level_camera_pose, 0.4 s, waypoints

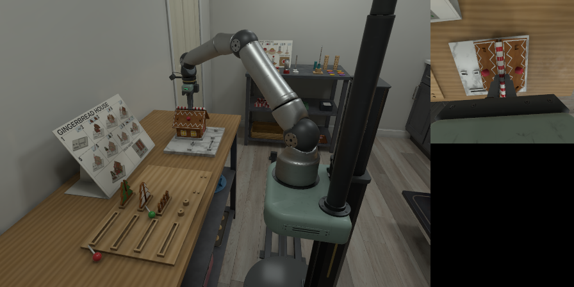R -134 448 1259, -1 100 0, 19 0 98, 10. Base. Camera 620, -1 47 89, 100 2 0
R467612565499600500519500598010 B500500500

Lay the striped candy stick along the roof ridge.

R467613565499600500519500598000
